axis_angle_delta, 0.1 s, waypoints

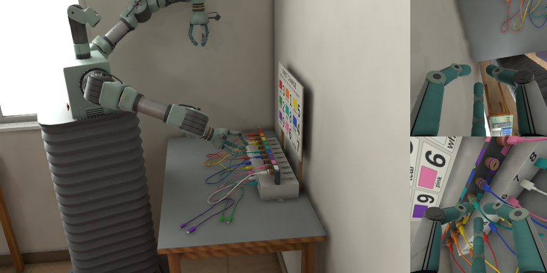R 598 -257 140, 82 -34 -46, -42 19 -89, 21, tips 0 -20 145, 15 9 145, -15 9 145. L 600 177 528, 0 0 -100, 0 -100 0, 30, tips 0 23 147, 20 -11 147, -20 -11 147. Camera -118 -1737 902, 32 86 -39, 93 -37 -7

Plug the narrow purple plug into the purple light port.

right position: -4.0 -1.9 0.9; rotation: 0.42 0.80 -0.43 22.3; gripper: 1.4; thumb: 0.0 0.5 -0.1; index: -0.6 -0.4 -0.2; middle: 0.6 -0.3 -0.2
left position: 0.0 0.0 0.0; rotation: -0.38 -0.92 0.04 0.1; gripper: 3.1; thumb: 0.0 0.1 -0.1; index: 0.1 0.0 0.0; middle: 0.0 0.0 0.0
